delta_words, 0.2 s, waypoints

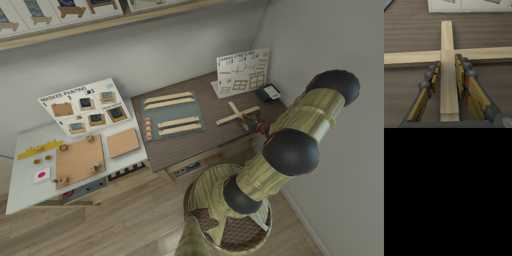R 362 884 551, -31 60 73, 93 1 38, 29. Base. Camera 914, 0 88 47, 100 0 0

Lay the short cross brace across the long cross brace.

R right 0 tipaway 0 open 15 B500500500
